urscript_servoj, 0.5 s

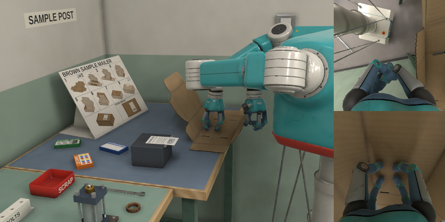R joints 92 20 -107 65 -73 56 74, 527 -54 14, 6 4 -100, -96 27 -4, 34, tips 0 -26 123, 19 0 121, 0 21 121, -27 0 123. L joints 82 11 -82 91 -93 85 152, 318 -43 48, -12 7 -99, 55 83 -1, 0, tips 0 -25 78, -14 0 92, 0 1 108, -93 0 112. Torso joints 479. Base. Camera -409 1102 554, 69 -66 -30, -70 -71 -4
servoj([1.6117, 0.3506, -1.8732, 1.1396, -1.2803, 0.9848, 1.2968]) # right
rq_move(187) # right
set_thumb([0.000, -0.026, 0.123]) # right
set_index([0.019, 0.000, 0.121]) # right
set_middle([0.000, 0.021, 0.121]) # right
set_ring([-0.027, 0.000, 0.123]) # right
servoj([1.4386, 0.1879, -1.4319, 1.5873, -1.6215, 1.4874, 2.6549]) # left
rq_move(255) # left
set_thumb([0.000, -0.025, 0.078]) # left
set_index([-0.014, 0.000, 0.092]) # left
set_middle([0.000, 0.001, 0.108]) # left
set_ring([-0.093, 0.000, 0.112]) # left
set_torso([0.479])
set_base([0.000, 0.000, 0.0000])

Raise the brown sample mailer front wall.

servoj([1.5981, 0.3453, -1.8842, 1.1426, -1.2919, 0.9686, 1.3017]) # right
rq_move(162) # right
set_index([0.033, 0.000, 0.125]) # right
set_middle([0.000, 0.032, 0.125]) # right
servoj([1.4413, 0.2210, -1.4149, 1.4246, -1.5388, 1.5482, 2.4748]) # left
set_thumb([0.000, -0.023, 0.085]) # left
set_index([-0.018, 0.000, 0.081]) # left
set_middle([0.000, 0.012, 0.095]) # left
set_ring([-0.099, 0.000, 0.106]) # left
set_base([0.000, 0.000, -0.0002])
